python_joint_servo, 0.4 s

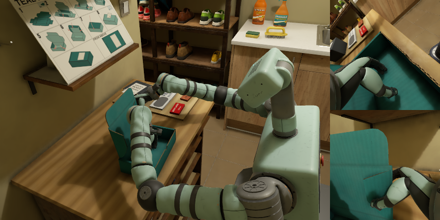R joints 75 44 -32 88 83 -67 86, 670 -50 129, 3 77 -64, 100 -4 0, 57, tips 14 3 104, 17 73 105, 3 72 105. L joints 83 26 -39 80 112 -117 21, 552 5 24, -8 27 -96, -17 94 28, 51, tips 13 -8 105, 18 -72 105, 4 -71 105. Torso joints 145. Base. Camera 118 688 767, 39 -73 -56, -90 -44 -4
right.servo_j([1.316, 0.759, -0.562, 1.540, 1.448, -1.173, 1.507])
right.gripper.move(0.057)
right.move_thumb(0.014, 0.003, 0.104)
right.move_index(0.017, 0.073, 0.105)
right.move_middle(0.003, 0.072, 0.105)
left.servo_j([1.448, 0.446, -0.682, 1.393, 1.954, -2.048, 0.368])
left.gripper.move(0.051)
left.move_thumb(0.013, -0.008, 0.105)
left.move_index(0.018, -0.072, 0.105)
left.move_middle(0.004, -0.071, 0.105)
torso.move(0.145)
base.move(0.000, 0.000, 0.000)

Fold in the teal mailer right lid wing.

right.servo_j([1.196, 0.916, -0.510, 1.787, 1.485, -1.195, 1.609])
right.gripper.move(0.050)
right.move_thumb(0.013, 0.011, 0.104)
right.move_middle(0.003, 0.073, 0.106)
left.servo_j([1.443, 0.443, -0.698, 1.381, 1.944, -2.056, 0.372])
left.gripper.move(0.054)
left.move_index(0.016, -0.074, 0.106)
left.move_middle(0.004, -0.075, 0.106)
